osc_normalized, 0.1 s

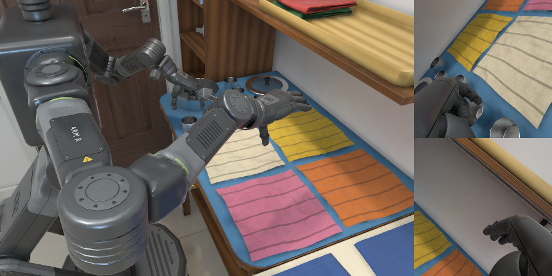R 477 -280 1022, 47 17 -86, 81 29 50, 96, tips 15 -12 123, 21 106 124, 4 106 125, -13 107 122, -28 104 102. L 364 120 864, 1 1 -100, -94 35 0, 56, tips 15 2 124, 15 -95 125, 6 -44 74, -10 -40 66, -21 -39 59. Base. Camera 105 -822 1470, 26 75 -61, 94 -35 -3

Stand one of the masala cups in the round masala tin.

[0.000, 0.000, 0.000, 0.000, 0.000, 0.000, -1.00, 0.000, 0.000, 0.000, 0.000, 0.000, 0.000, 0.000, 0.000, 0.000, 0.000, 0.000, 0.000, 0.000, 0.000, 0.000, -0.004, -0.002, -0.054, 0.000, 0.000, 0.000, -0.17, 0.000, 0.000, 0.000, 0.000, 0.000, 0.000, 0.000, 0.000, 0.000, 0.000, 0.000, 0.000, 0.000, 0.000, 0.000, 0.000, 0.000, 0.000]
